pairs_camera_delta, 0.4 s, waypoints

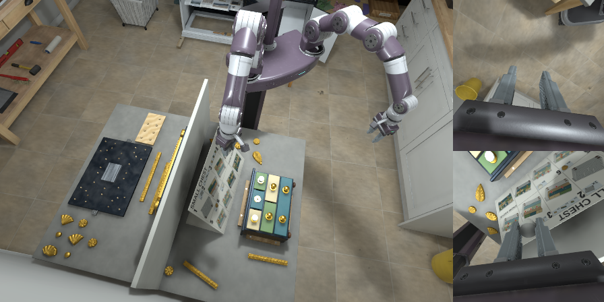R 6 -6 1012, -3 49 87, -66 64 -39, 26. L 678 -71 1171, -4 48 87, -22 -86 47, 40. Base. Camera 1255, 3 -49 -87

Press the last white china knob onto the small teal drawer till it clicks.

R: position x=+99 y=+106 z=+43 rotation rx=+0.3 ry=-6.8 rz=-12.9 grip=-26 | L: position x=+0 y=+0 z=+0 | base forward=+0 left=+0 turn_left=+0.0
